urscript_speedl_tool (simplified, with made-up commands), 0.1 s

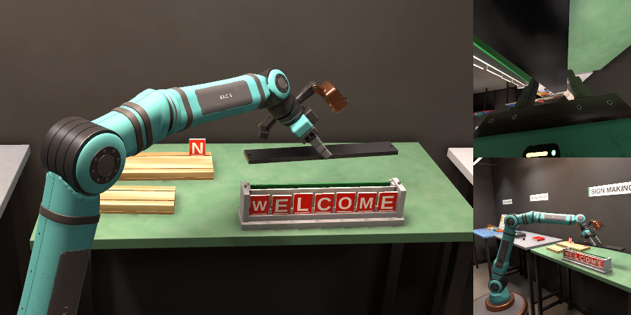R 239 685 1504, 66 74 14, -20 -1 98, 57. Base. Camera 826, 1 43 90, 100 -3 0

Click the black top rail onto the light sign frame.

speedl(in_tool([0.028, -0.177, -0.020, 0.10, 0.00, 0.09]), a=5)
rq_move(146)
set_base([0.000, 0.000, 0.00])
